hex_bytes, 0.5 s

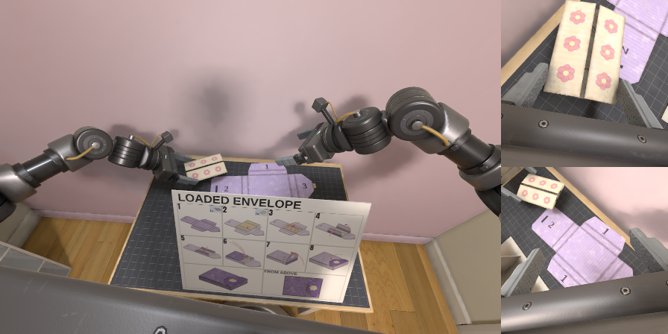R 115 458 414, -57 71 42, 59 0 81, 110. L -203 602 443, 64 73 25, 36 0 -93, 89. Base. Camera 672, 0 80 60, 100 0 0

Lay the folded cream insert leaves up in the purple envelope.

5D28A897EA847435A2000800800800800800800325800800800
